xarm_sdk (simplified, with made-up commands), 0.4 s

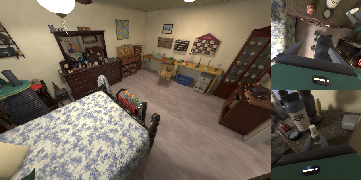R 525 -15 88, 60 67 -44, 74 -67 0, 29. L 285 206 335, 0 0 -100, 0 -100 0, 110. Base. Camera -676 2420 1204, -57 -58 -58, -71 70 1
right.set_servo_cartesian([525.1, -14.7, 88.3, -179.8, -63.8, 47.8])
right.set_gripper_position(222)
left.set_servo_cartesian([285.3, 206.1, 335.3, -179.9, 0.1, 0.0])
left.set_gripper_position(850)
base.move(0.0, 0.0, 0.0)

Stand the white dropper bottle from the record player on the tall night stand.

right.set_servo_cartesian([524.8, -14.9, 59.6, -179.7, -63.8, 47.8])
right.set_gripper_position(175)
left.set_servo_cartesian([285.5, 206.0, 335.3, -180.0, 0.1, 0.0])
base.move(-0.1, 0.0, 0.0)
